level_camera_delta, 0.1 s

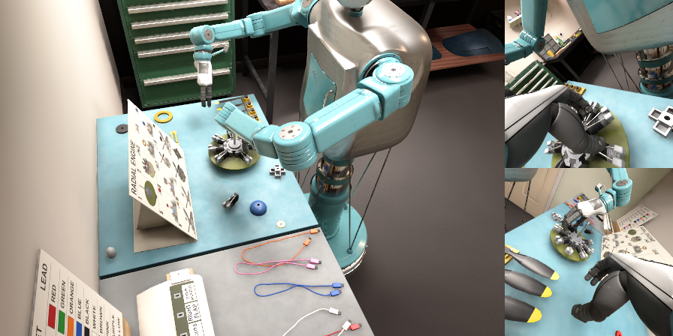R -152 849 1175, 0 100 0, 1 0 -100, 52, tips 15 13 124, 21 80 126, 4 80 125. L 2 887 968, 11 99 -1, -20 1 -98, 54, tips 15 -13 124, 21 -80 126, 4 -84 126. Base. Camera 962, 1 72 69, 100 -2 0

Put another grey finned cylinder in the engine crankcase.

R500500500t500500500i500501500m500499500 L500481502501500501499t500500500i500500500m500503499 B500500500
